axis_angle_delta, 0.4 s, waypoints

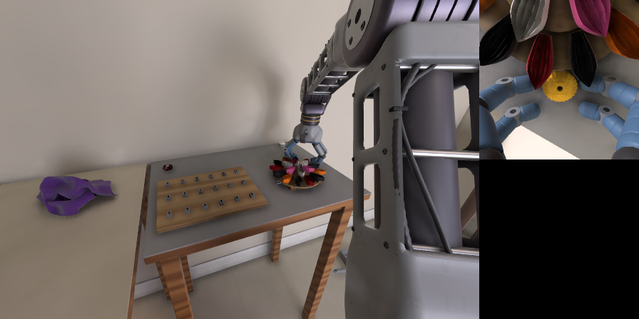R 835 -258 3, 0 -1 -100, 71 70 0, 46, tips 18 -31 131, 18 30 131, -18 31 131, -18 -31 131. Base. Head -19 28. Camera 328 160 344, 83 -29 -47, -33 -94 0

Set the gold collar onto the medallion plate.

position: -0.7 0.6 -0.4; rotation: -0.41 -0.91 0.08 0.1; gripper: 4.5; thumb: 0.0 -0.1 0.0; index: 0.0 -0.1 0.0; middle: 0.0 0.0 0.1; ring: 0.0 -0.1 0.0
base: 0.0 0.0 0.0
